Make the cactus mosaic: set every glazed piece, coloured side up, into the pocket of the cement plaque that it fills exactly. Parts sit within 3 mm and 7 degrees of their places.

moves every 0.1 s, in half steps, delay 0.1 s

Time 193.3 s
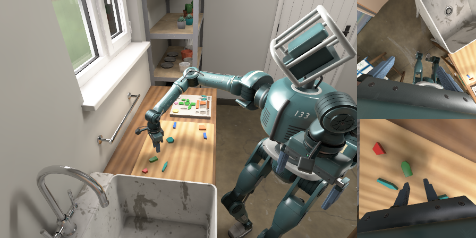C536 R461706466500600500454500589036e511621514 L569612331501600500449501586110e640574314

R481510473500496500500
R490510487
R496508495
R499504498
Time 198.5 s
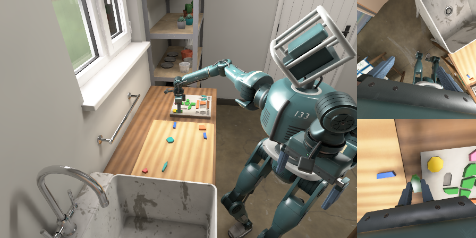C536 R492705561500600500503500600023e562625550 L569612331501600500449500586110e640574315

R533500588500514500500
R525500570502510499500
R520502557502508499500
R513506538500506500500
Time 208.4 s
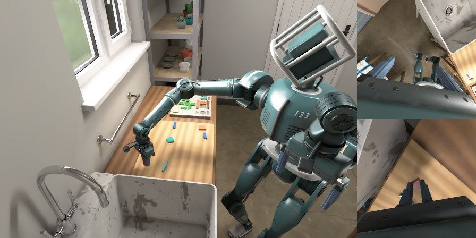C536 R450707443499600500433499574020e503624490 L569612331501600500449501586110e640573314

R552498589499486498500
R555500596499484498500
R555500596502484499500
R558500598502486499500
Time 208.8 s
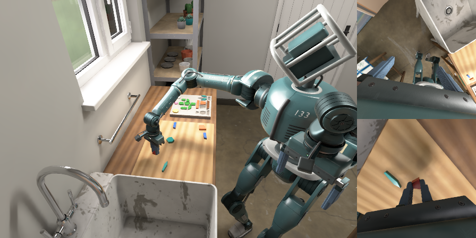C536 R461705462500600499425500567020e510621511 L569612331501600500449501586110e640573314

R558500598500486500500
R556500598499484498500
R556500598501484497500
R558500598502484499500
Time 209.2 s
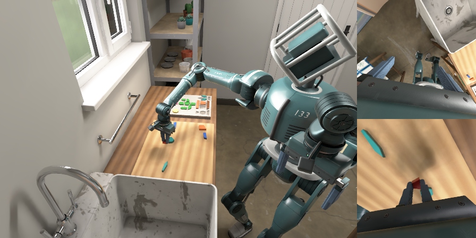C536 R474705483499600500418500558020e525621531 L569612331501600500449500586110e640573314

R558500598500486500500e591512561
R556500598500486500500e596520552
R556500598499484498500
R558500598499484498500
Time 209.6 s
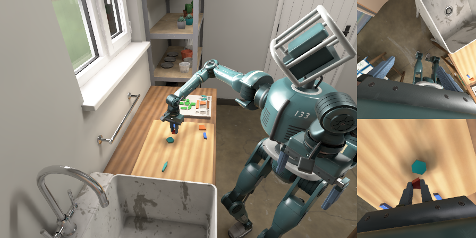C536 R486705505499600500412499548020e545624544 L569612331501600500449500586110e640574314

R559500599502486499500
R556498598502486499500e592506522
R555498596500484500500
R555500596500484500500
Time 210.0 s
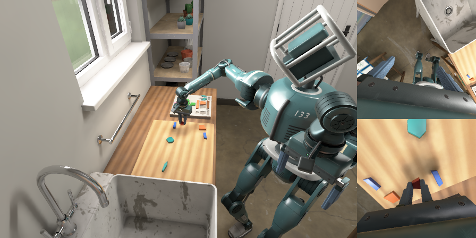C536 R498705526500600500407500538020e565625551 L569612331501600500449500586110e640574314

R558500598502484499500e571492504
R556500598502484499500e565498500
R555500595500486500500e561500497
R552500587500486500500e548498496
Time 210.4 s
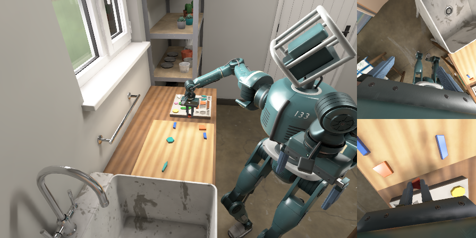C536 R511705548500600500403500526020e582625552 L569612331501600500449500586110e640574314

R545500577502488499500e537496496
R536500563500490500500e525500497
R527502545500492500500
R515508528
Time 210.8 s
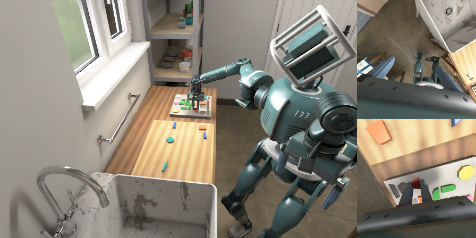C536 R520706563500600500402500518020e590624551 L569612331501600500449501586110e640574314

R509510518502498499500
R503508507
R501508504
R501506502
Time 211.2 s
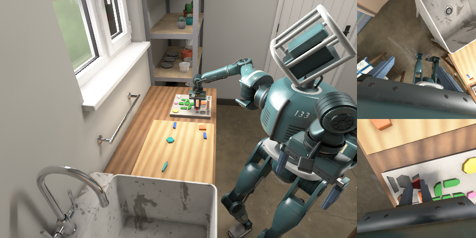C536 R523707569500600500401500515020e591625551 L569612331501600500449501586110e640574314

R500504500
hold
R499502498
hold
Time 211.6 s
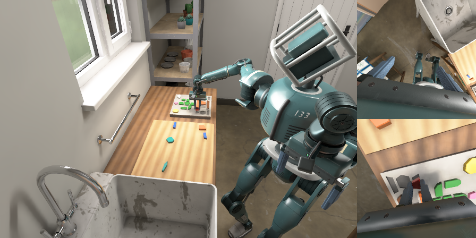C536 R523708569500600500401500515020e591625551 L569612331501600500449501586110e640574314

R500500500
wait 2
R502506499500498500500
R502512499
R500516500500498500500
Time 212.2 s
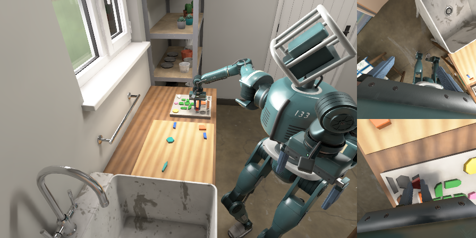C536 R523709569500600500401500515020e591625551 L569612331501600500449501586110e640574314

R500518500
R500516500
R500512500
R500510500
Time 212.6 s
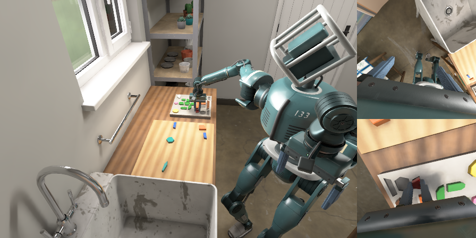C536 R523712569500600500401500514020e590626551 L569612331501600500449501586110e640574314

R500510500
R500508500e504508499
R500508500
hold
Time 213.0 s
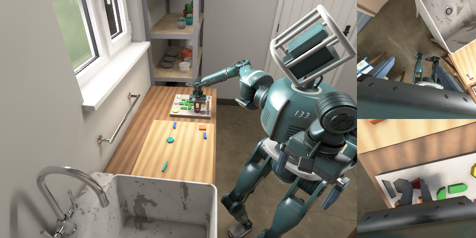C536 R523715569500600500401500514020e589627551 L569612331501600500449501586110e640574314

R500502500
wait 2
R500502500500500500510
R500502500500500500507
hold
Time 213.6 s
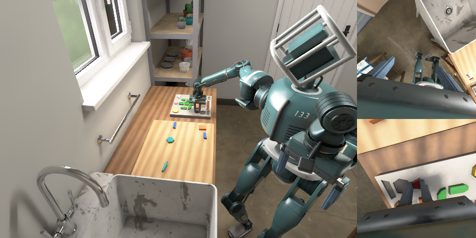C536 R523715569500600500401500514020e589628551 L569612331501600500449501586110e640574314

hold
R500490500
R500474500
R502456499
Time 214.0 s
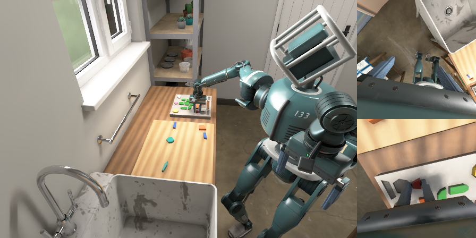C536 R523715569500600500401500514027e590628551 L569612331501600500449501586110e640574314

R500440500e514482499
R500442500
R500458500
R500478500
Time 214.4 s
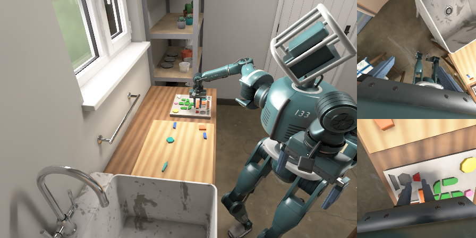C536 R523703569500600500401499514027e593623551 L569612331501600500449501586110e640573314

hold
R500498500
hold
hold
B498498495
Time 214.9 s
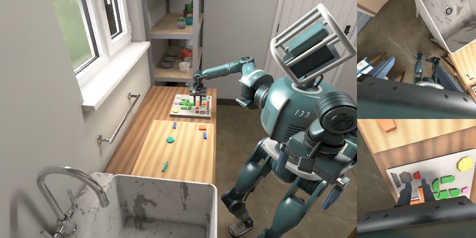C536 R523700569500600500401500514027e593622551 L569612331501600500449501586110e640573314

B494494482
B487490464
B482486449
B478483441
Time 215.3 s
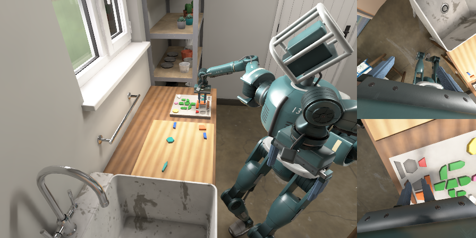C536 R535700580500600501402500521027e601622555 L563613340501600500455500589110e634573317

B479483441
B481485447
B486489459
B492494477
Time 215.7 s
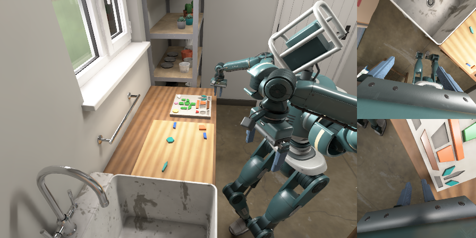C536 R566700603500600500407500537027e627622567 L553612361501600499471501596110e619573326

hold
hold
hold
hold
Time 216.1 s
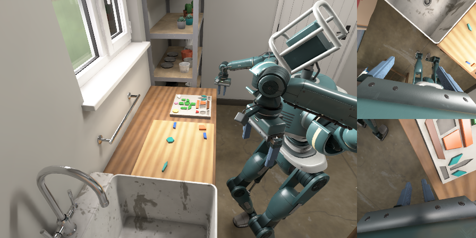C536 R570700605500600500408500539027e633622569 L551612364501600500473501596110e615573329

hold
hold
hold
R493502488500498500503
R485504474500496500500
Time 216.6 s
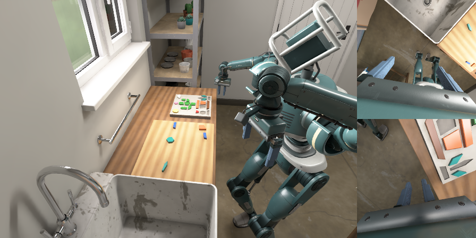C536 R570700605500600500408500539027e633622569 L551612364501600500473501596110e615573329

R475504456500494500500
R467506442500492500500
R460508427500490500500e485502506
R456510418500490500500e483506508
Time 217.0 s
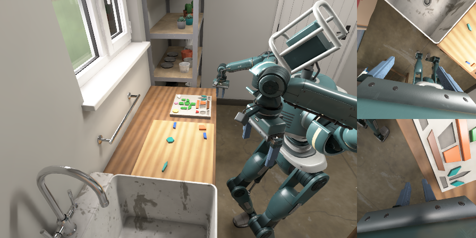C536 R565701596500600501406500535030e632621570 L552612364501600500473501596110e615573329

R455510414500490500500e476502511
R457508412498488501500e471502512
R460508413497488500500e462504513
R458510411499490498500e452506516
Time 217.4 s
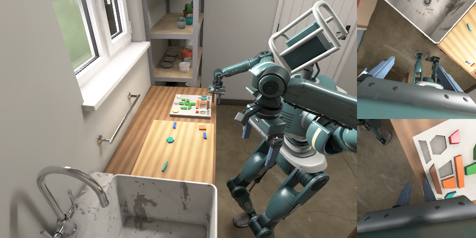C536 R556703578500600501404499527030e627622572 L551612364501600500473501596110e615573329

R458510407500490500500e449508516
R462510406500488500500
R465508404498488501500
R467510402498488501500
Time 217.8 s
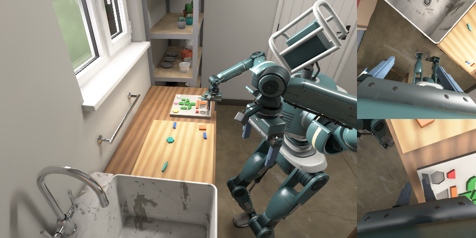C536 R547705557500600501402500519030e615623575 L551612364501600500473501596110e615573328

R466508401500488500500e413508508
R466506398499490498500
R468502397498490501500
R472500399498490501500
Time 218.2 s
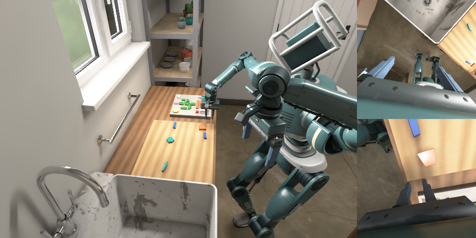C536 R540707536500600501401500511030e596623577 L552612364501600500473501596110e615573329

R476500405500490500500
R478500414499490498500
R482504433497492500500
R486508451498494501500
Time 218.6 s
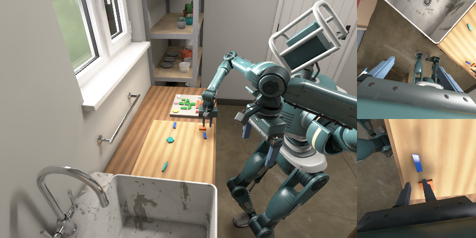C536 R535707517500600501400500504030e573622572 L551612364501600500473501596110e615573329

R490510467
R494510482
R498508494
R499506498
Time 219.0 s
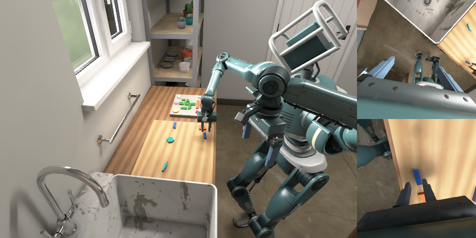C536 R532709507500600500400500501030e563622568 L551612364501600500473501596110e615573329

hold
hold
hold
hold
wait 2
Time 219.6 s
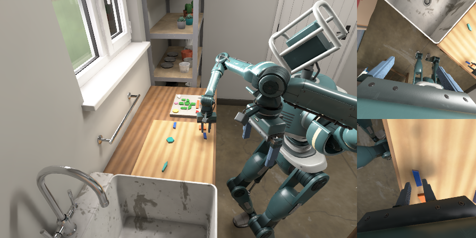C536 R532710507500600500400500501030e562622568 L551612364501600500473501596110e615573329

R499500498
hold
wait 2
R499506498500498500500
R497512500
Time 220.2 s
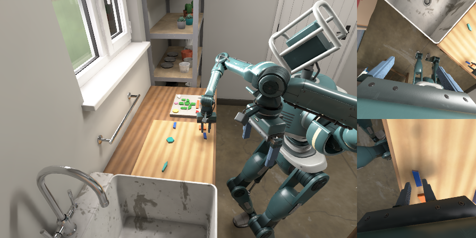C536 R532710507500600500400500500030e562622568 L552612364501600500473501596110e615573329

R497520500500498500500
R497524500500498500500
R499524498500498500500
R500520500
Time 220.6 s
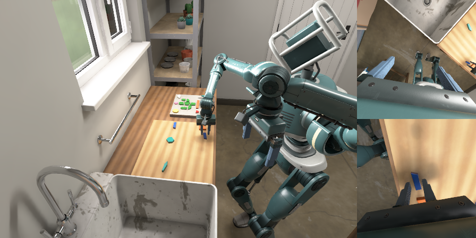C536 R531714506500600500400500499030e560622566 L552612364501600500473501596110e615573329

R500516500
R500510500
R500504500
hold
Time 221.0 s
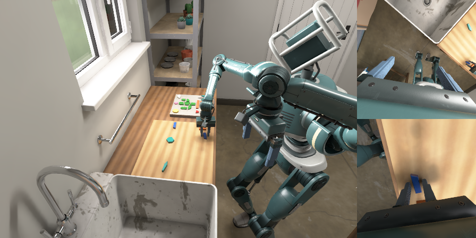C536 R531717506500600500400500498030e558623565 L551612364501600500473501596110e615573329

hold
R500500500500500500470
hold
hold
hold
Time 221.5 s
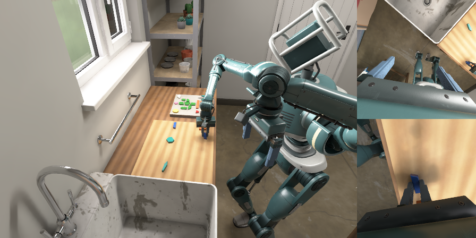C536 R531717506500600500400500498017e558623565 L552612364501600500473501596110e615573329

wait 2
R500494500
R500482500
R501470504
R502460513
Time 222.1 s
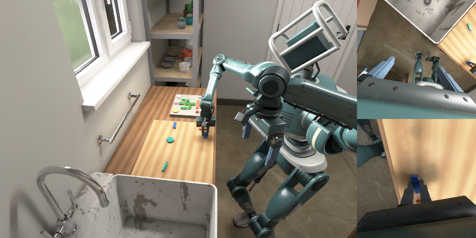C536 R531715506500600500400500498016e559623566 L551612364501600500473501596110e615573329

R504458529
R507462550500502500500
R511474572500504500500
R516488588
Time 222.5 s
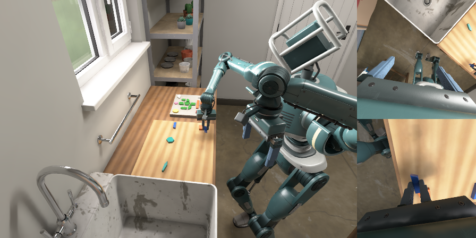C536 R532707513500600500400500499016e569622571 L551612364501600500473501596110e615573329

R517498600502504499500
R516500605502506499500
R516500608e594504509
R518500611500504500500e587508502
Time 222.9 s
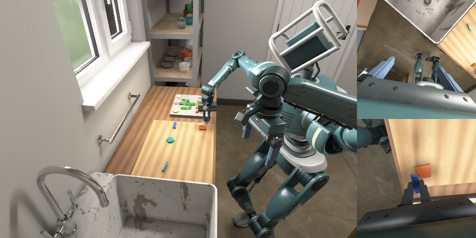C536 R535705531500600500400500502016e591622577 L552612364501600500473500596110e615573329

R519500608500504500500
R519500608502504499500
R519500608503504500500e546496495
R517500610501504502500e541502494
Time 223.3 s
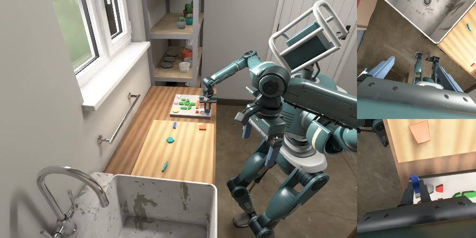C536 R540705558500600500400500505016e607622577 L552612364501600500473500596110e615573329

R519500608500506500500e526504495
R517498610e518502497
R517500610502504499500e509502498
R518500607502504499500e502508499
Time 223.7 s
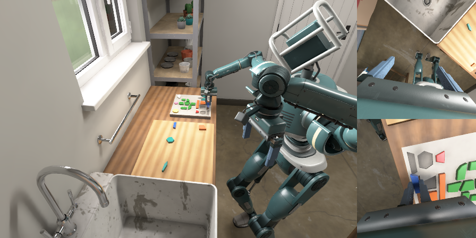C536 R543705582500600499400500509016e613622576 L552612364501600500473501596110e615573329

R518500604502504499500
R517500600501504502500
R512500583501504502500
R510500567
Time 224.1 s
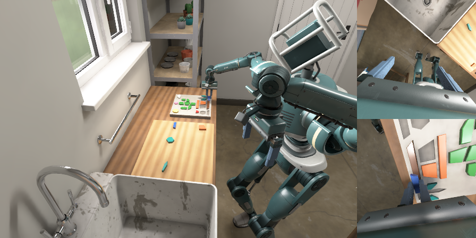C536 R547705604500600499401500512016e612624576 L552612364501600500473501596110e615573328

R507504550502502499500
R505508534e486508501
R502508519e494512499
R502508509e499510498
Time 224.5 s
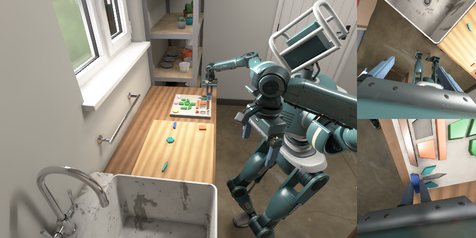C536 R549706616500600500401500514016e607625576 L551612364501600500473501596110e615573328

R501508504e499504498
R501508502e497500500
Re496498501
R499502498
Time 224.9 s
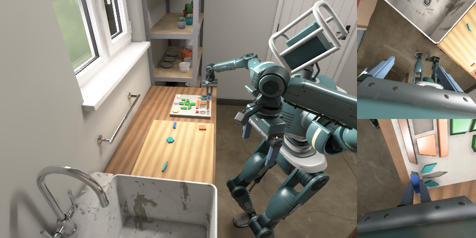C536 R549708617500600500401500514016e607626576 L552612364501600500473501596110e615573329

hold
hold
hold
hold
R501506502
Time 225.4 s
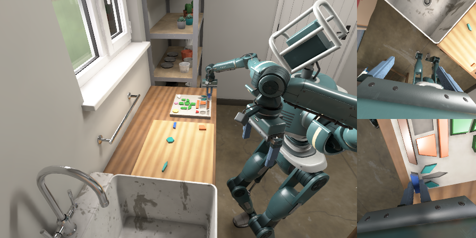C536 R549708617500600500401500514016e606626576 L551612364501600500473501596110e615573328

R501512502
R501516502
R501516502
R500514500
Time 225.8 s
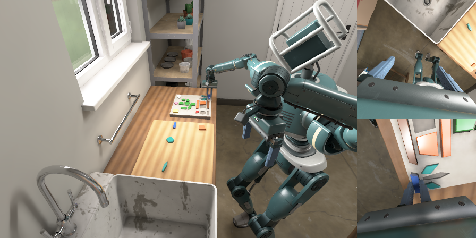C536 R550711617500600500401500514016e606626576 L551612364501600500473501596110e615573328

R500510500
R500510500
R500508500
R500508500
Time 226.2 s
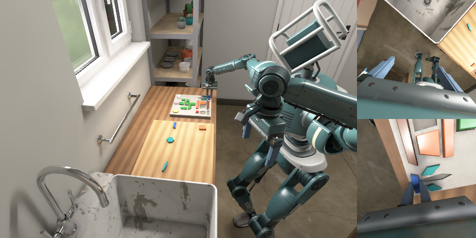C536 R549714617500600500401500514016e605627576 L552612364501600500473501596110e615573328

R500508500
hold
hold
R500502500
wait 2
R500504500500500500521
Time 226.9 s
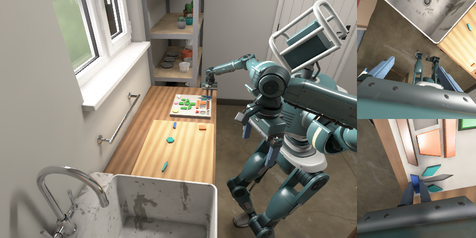C536 R550715618500600500401500514016e604627576 L552612364501600500473501596110e615573328

hold
hold
hold
hold
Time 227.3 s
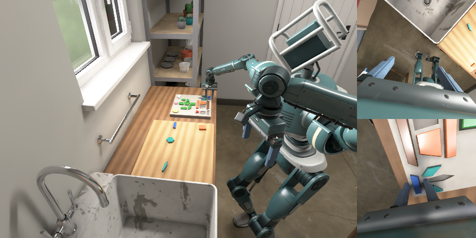C536 R550715617500600500401500514037e604627576 L551612364501600500473501596110e615573328

hold
R500492500
R500482500
R499470496500498500500
R497462490500496500500
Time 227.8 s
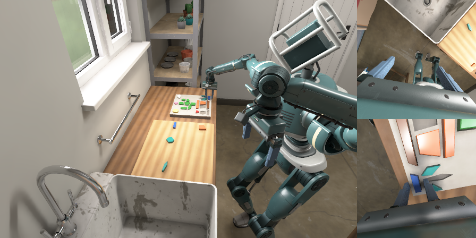C536 R549713618500600500401500514037e604627576 L551612364501600500473501596110e615573328

R496466481500490500500
R493480468500482500500e523500498
R490494453500476500500
R484500439500470500500
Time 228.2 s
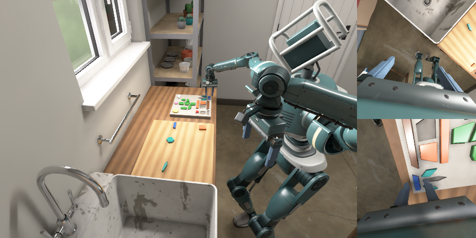C536 R549707613500600500400500506037e609625576 L552612364501600500473501596110e615573328

R483500430500464500500
R483500428499462498500
R484500425497460500500e504500499
R482502426498460501500
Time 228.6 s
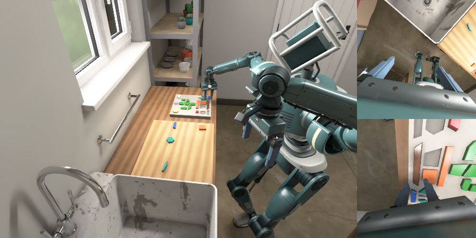C536 R546707601500600501401500484037e611623576 L551612364501600500473501596110e615573329

R484502425500462500500
R484500425499462498500
R482500426497460500500e487498502
R482500426498460501500e484502502
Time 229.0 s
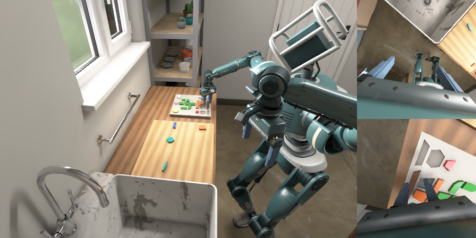C536 R542707584500600501410500456037e611622576 L552612364501600500473501596110e615573328

R483500428500462500500e480498503
R482500426500462500500e472496503
R482502426500462500500e467500502
R482500426499462498500e467504502
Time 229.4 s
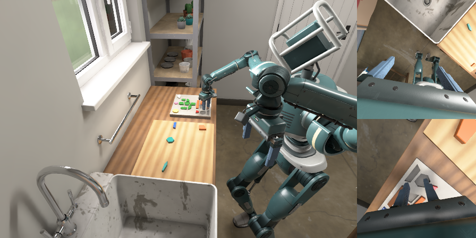C536 R538707566500600500430500429037e606621577 L552612364501600500473501596110e615573329

R482500426499462498500
R482500426498462501500
R484500425498462501500
R484500425500462500500
